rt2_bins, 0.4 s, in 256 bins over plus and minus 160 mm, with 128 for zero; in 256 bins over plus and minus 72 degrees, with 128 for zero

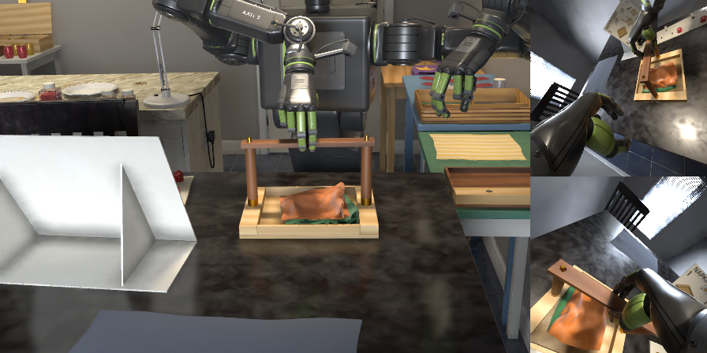R 458 64 1078, 0 0 -100, 99 17 0, 24, tips 15 27 125, 25 65 126, 6 66 126, -10 43 56, -22 41 51. L 409 344 1144, 1 0 -100, -75 66 -1, 42, tips 15 -19 124, 24 -75 125, 7 -76 125, -10 -40 66, -21 -40 59. Base. Camera 1694 336 1482, -90 -26 -35, -27 96 -4

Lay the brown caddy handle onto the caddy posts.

0 128 129 128 128 128 128 185 127 117 130 129 135 129 128 133 129 128 128 128 128 128 128 128 128 128 128 128 128 144 128 128 128 128 128 128 128 128 128 128 128 128 128 128 128 128 128 128
